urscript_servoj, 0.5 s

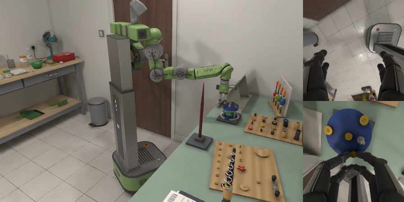R joints 43 9 78 17 46 -129 139, 447 -542 126, 0 0 -100, -72 -70 0, 11, tips 18 -13 146, 18 13 146, -18 5 145, -18 -4 145. L joints 99 -60 96 77 118 150 109, 37 471 124, 0 0 -100, 0 -100 0, 126, tips 18 74 147, 18 -74 147, -18 -74 147, -18 74 147. Torso joints 699. Base. Camera -688 -1599 820, 42 81 -41, 88 -48 -3
servoj([0.7542, 0.1501, 1.3577, 0.2899, 0.8076, -2.2482, 2.4252]) # right
rq_move(233) # right
set_thumb([0.018, -0.013, 0.146]) # right
set_index([0.018, 0.013, 0.146]) # right
set_middle([-0.018, 0.005, 0.145]) # right
set_ring([-0.018, -0.004, 0.145]) # right
servoj([1.7298, -1.0416, 1.6798, 1.3413, 2.0642, 2.6148, 1.9057]) # left
rq_move(0) # left
set_thumb([0.018, 0.074, 0.147]) # left
set_index([0.018, -0.074, 0.147]) # left
set_middle([-0.018, -0.074, 0.147]) # left
set_ring([-0.018, 0.074, 0.147]) # left
set_torso([0.699])
set_base([0.000, 0.000, 0.0000])

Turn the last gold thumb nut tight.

servoj([0.7504, 0.1617, 1.3733, 0.2500, 0.7966, -2.2316, 2.5606]) # right
rq_move(255) # right
set_thumb([0.019, 0.012, 0.132]) # right
set_index([0.018, -0.022, 0.124]) # right
set_middle([-0.018, -0.029, 0.121]) # right
set_ring([-0.018, 0.031, 0.120]) # right
